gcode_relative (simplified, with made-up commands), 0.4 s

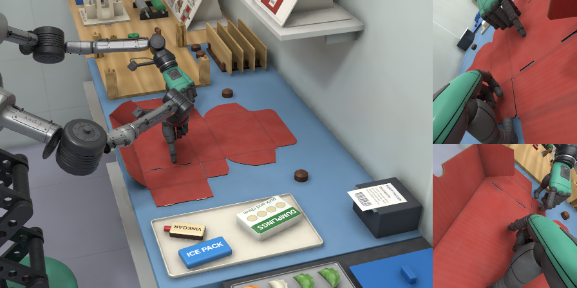R 545 -40 11, 1 0 -100, 10 100 0, 75, tips 15 -15 121, 15 107 123, 6 44 75, -10 40 66, -21 39 59. L 633 168 1, 20 -13 -97, -16 97 -16, 23, tips 16 -20 107, 17 -73 107, 6 -44 74, -10 -40 67, -21 -39 60. Base. Camera 235 -1527 975, 24 81 -53, 96 -29 -1

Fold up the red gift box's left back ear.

T1 G91 G1 X0.0 Y0.0 Z0.0 A0.0 B0.0 C0.0 S60.2
T1 M100 (index) 0.1 3.2 -1.4
T2 G91 G1 X0.4 Y2.8 Z-0.2 A0.0 B0.0 C0.0 S20.8
T2 M100 (thumb) 0.6 -1.3 -0.7
